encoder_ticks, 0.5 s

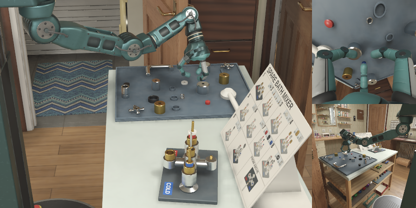R joints -24 60 53 -38 -107 -107, 625 184 72, -3 7 -100, -46 88 7, 36, tips 0 -26 137, 23 13 136, -23 13 137. Torso joints 557. Base. Camera 382 -1628 956, 4 87 -48, 100 -5 -1
1775,2735,2656,1620,833,828,36,0,-26,137,23,13,136,-23,13,137,557,0,0,2048

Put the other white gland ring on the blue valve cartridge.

1671,2738,2572,1579,825,965,36,0,-26,137,23,13,136,-22,12,137,557,0,0,2048
